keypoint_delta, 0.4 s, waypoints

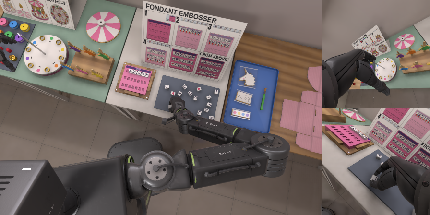R 31 884 181, -26 97 1, 2 0 100, 7, tips 12 25 105, 13 53 105, 6 36 61, -9 34 54, -18 33 49. L -499 559 291, 0 100 0, 17 0 -99, 81, tips 13 10 103, 18 -89 104, 3 -90 105, -11 -90 102, -24 -88 86. Base. Camera 909, -1 98 20, 100 1 0

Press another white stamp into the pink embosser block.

R499486500501499507501499493t502515495i503487495m500500496r500500497l501500497 L500500500 B500500500
